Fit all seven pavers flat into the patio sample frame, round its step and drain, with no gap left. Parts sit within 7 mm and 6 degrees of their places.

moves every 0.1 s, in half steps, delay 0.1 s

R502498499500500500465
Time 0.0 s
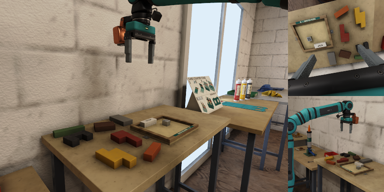C510 R497496405500600500436500424110

R498506488
R491520471
R483542446
R474560425
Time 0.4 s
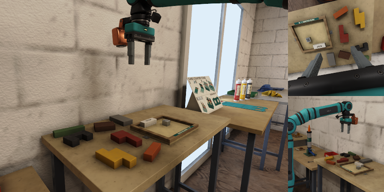C510 R496498402500600500435500424075

R469576414500498500500
R467584408
R468588409
R470592413
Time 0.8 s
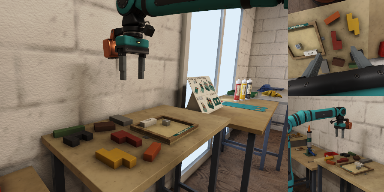C510 R490512387501600500436501423075

R472596419
R473600424
R475604430500498503500
R479608437
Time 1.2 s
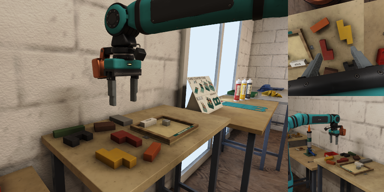C510 R485530373501600500436501423075

R484610449
R488608460
R491594474
R496574485
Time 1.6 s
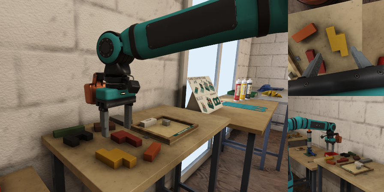C510 R482551364500600500437500422075

R499546493500498500500
R500522497
hold
hold
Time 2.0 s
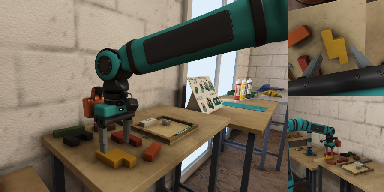C510 R481558363500600500438500422075

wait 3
R504496499
hold
hold
R502496499
hold
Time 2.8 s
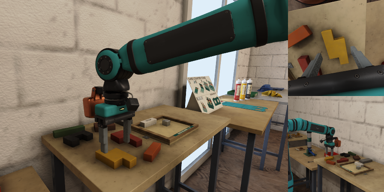C510 R482557363500600500438500422075

hold
R502500499
R502512499
R502524499
R502534499
R502536499
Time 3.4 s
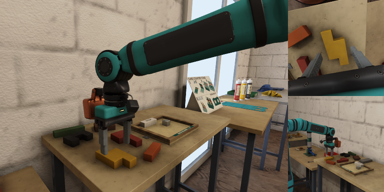C510 R481560363500600500438500422075

R502528499
R502516499
R502506499
hold
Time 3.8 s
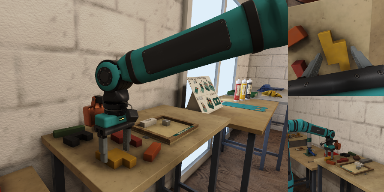C510 R481565363500600500438500422075

hold
hold
R502498499500500500460
R502498499500500500460
R502498499500500500460
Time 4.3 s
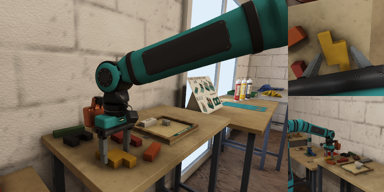C510 R481565363500600500438500422072

R502498499500500500490
R502492499500500500490
R502482499500500500490
R502466499
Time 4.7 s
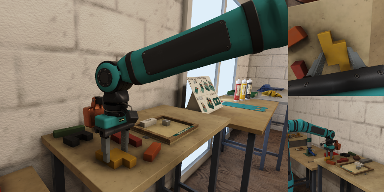C510 R481564363500600500438500422059

R503450500
R507438512
R517438530500502500500
R529448559
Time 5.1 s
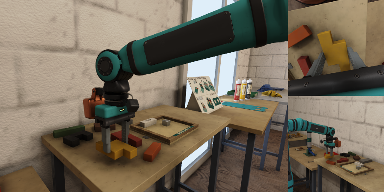C510 R482557364500600500438500422059

R542466587500504500500
R551482608
R557492616
R559496618500502500500
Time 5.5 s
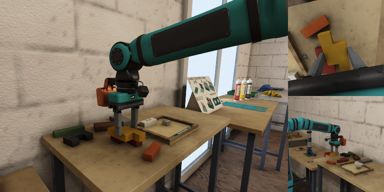C510 R489551379500600499436500423059

R559496618
R559498617503504500500
R558498618
R556500612502504499500
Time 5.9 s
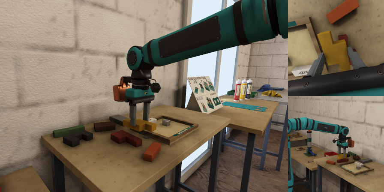C510 R500551403499600500435499424059

R552502606
R543512589502504499500
R533518567
R522518540
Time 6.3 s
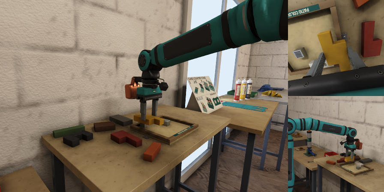C510 R507553418500600499433499426059

R510510518
hold
hold
R500498497
hold
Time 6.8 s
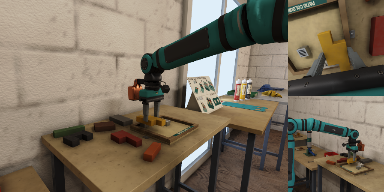C510 R509555422500600500433500426059

hold
hold
R500496497
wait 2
R500500497
R499504499
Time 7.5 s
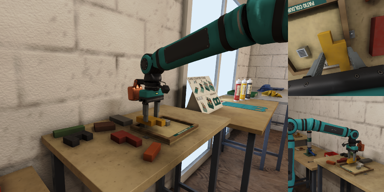C510 R509555422500600500433500426059

R499508499
R500510500
R501510499
R501510499
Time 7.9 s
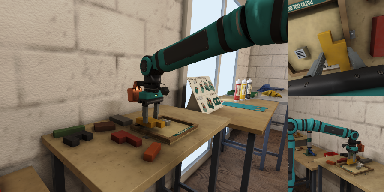C510 R509557422500600500433500426059

R500508497
R499510499
R499510499
R500510500
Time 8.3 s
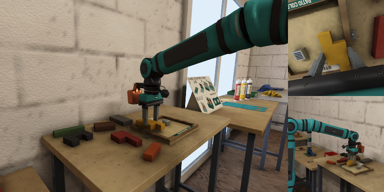C510 R509560422500600500433500426059

R501510499
R501510499
R500510500
hold
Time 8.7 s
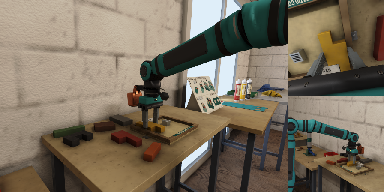C510 R509562422500600500433500426059

hold
R500496497
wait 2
R500498497500500500510
R501498499500500500509
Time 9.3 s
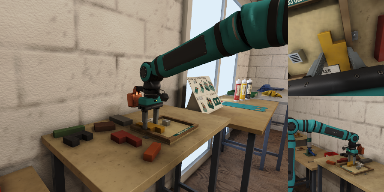C510 R509563422500600500433500426067

hold
R501498499
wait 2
R500482497
R499466499500496500507
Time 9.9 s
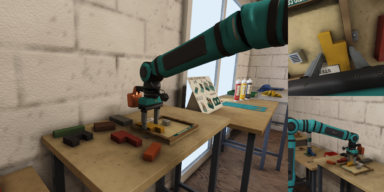C510 R509563422500600500433500426068

R486454499500486500500
R467454502500470500500
R431464506500452500500
R399476510500440500500
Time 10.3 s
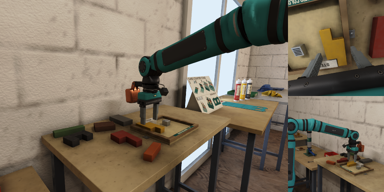C510 R505556423500600500442500419075

R378488510498432501500
R370494511498430501500
R371496510500430500500
R372498510501430502500
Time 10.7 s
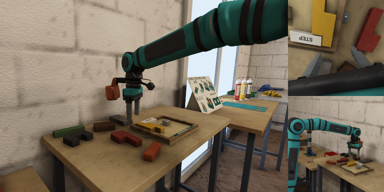C510 R487554425500600500474500403075

R378502511500430502500
R390506511500432502500
R415516509500440502500
R440520504500454502500
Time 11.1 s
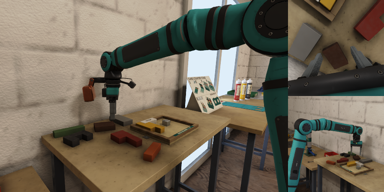C510 R465554427500600500517500401075

R471516500499472502500
hold
hold
R501498498500500500500
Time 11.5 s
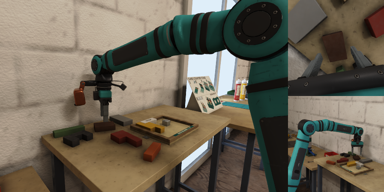C510 R457558427500600500538500407075

hold
R500500500
R502510501
R502524501
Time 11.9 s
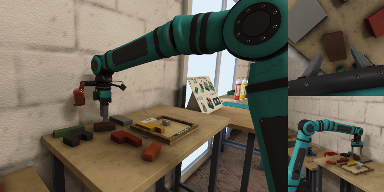C510 R457558427500600500538500407075

R501534498
R501534498
R501526498
R503516499
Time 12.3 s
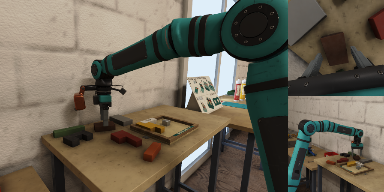C510 R457563428500600500538500407075

hold
hold
hold
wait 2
R501498498500500500460
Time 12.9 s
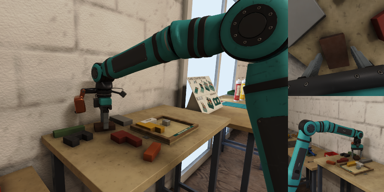C510 R457565428500600500538500407075

R501498498500500500460
R501498498500500500460
R501498498500500500490
R501492498500500500490
R501482498500500500490
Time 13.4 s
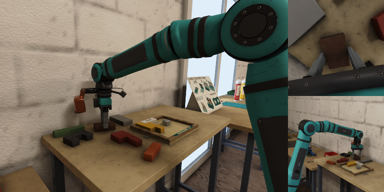C510 R457565428500600500538500407059

R501466498
R501448498
R512438503500498500500
R532438511500494500500
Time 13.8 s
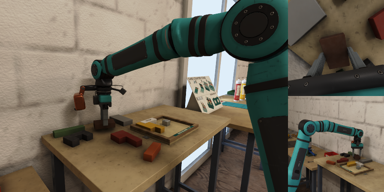C510 R457561427500600500538500407059

R561450521500488500500
R589468531500484500500
R607482539500482500500
R615490542500480500500
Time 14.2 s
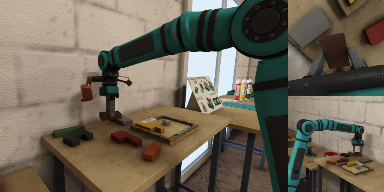C510 R466553431500600500543500410059

R616494542501480498500
R616496542501480498500
R617496542501480498500
R616498541500480500500
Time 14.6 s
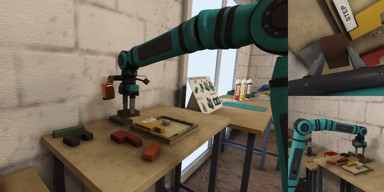C510 R486552438500600500554500416059

R617496542500480500500
R616496541501480498500
R613500540501480498500
R604502537501480498500
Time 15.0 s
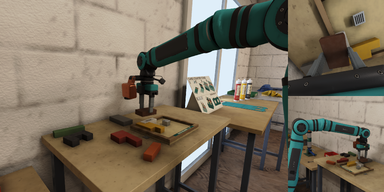C510 R509552447500600499565500424059

R587508532501480499500
R564516522501484499500
R541518513501488499500
R518512505
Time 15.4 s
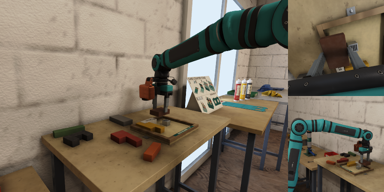C510 R523554452500600500573500431059

R506502500
hold
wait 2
R500500497
R500504497
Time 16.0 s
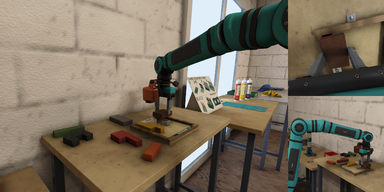C510 R525556453500600500575500433059

R500508497
R500510497
R500510497
R502510496
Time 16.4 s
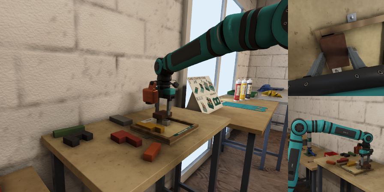C510 R525558453500600500575500433059

R500508497
R500508497
R501508499
R501510499
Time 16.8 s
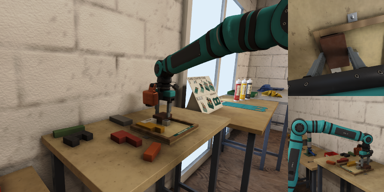C510 R525560453500600500575500433059

R500510497
R500510497
R500506497
R500502497
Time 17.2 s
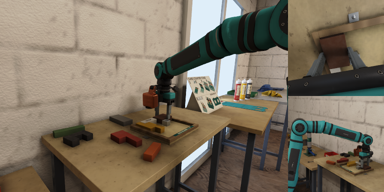C510 R525563453500600500575500433059

hold
hold
R500498497501500501510
hold
hold
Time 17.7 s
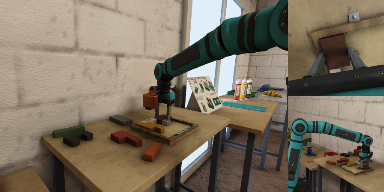C510 R525563453500600500575500433068

hold
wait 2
R500480497
R497462497500500500490
R488452492500502500500
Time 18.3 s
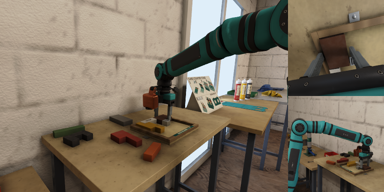C510 R525562453500600500575501433069

R470454484
R438464473500504500500
R409474459
R389486450500504500500
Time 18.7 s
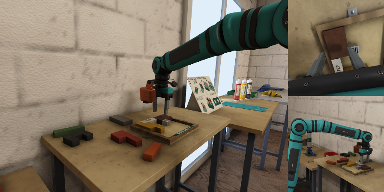C510 R520555451500600500574500433059

R383494448500504500500
R383498445500504500500
R384498448500504500500
R384496445499504501500
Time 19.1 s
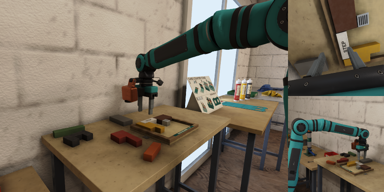C510 R500554443500600500572500431059

R382496448499504501500
R383498447500504503500
R383498448501504501500
R384498447501504501500
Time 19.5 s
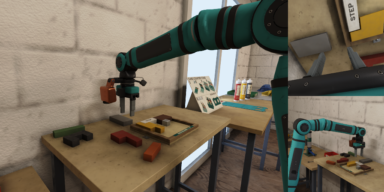C510 R477554432500600500570500429059

R383498448499504501500
R383498449499504501500
R384498448499504501500
R382498447
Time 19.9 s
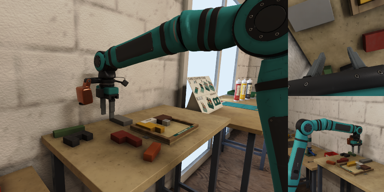C510 R456554423500600500568500427059

R385498448499504501500
R392502452499504501500
R402506457501504501500
R424514465501504501500
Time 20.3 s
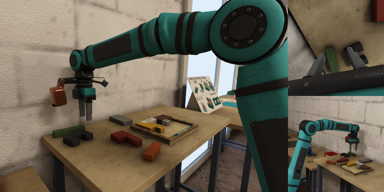C510 R438554416500600500567500425059

R447520475
R474516488499502502500
hold
hold
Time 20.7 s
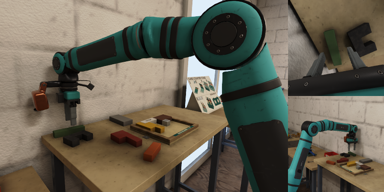C510 R427557411500600500565500424059

hold
hold
R503498500
R504498501
hold
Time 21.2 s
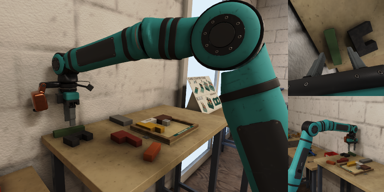C510 R426558411500600500565500424059

hold
hold
R503510500
R503524500
R503534500
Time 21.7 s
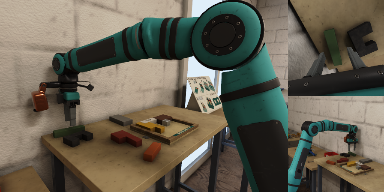C510 R427558411500600500565500424059

R500534500
R500526500
R501516498
R503506500
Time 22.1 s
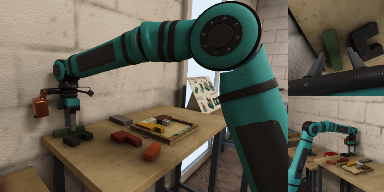C510 R427565411500600500565500424059

hold
hold
hold
R501498498500500500460
R501498498500500500460
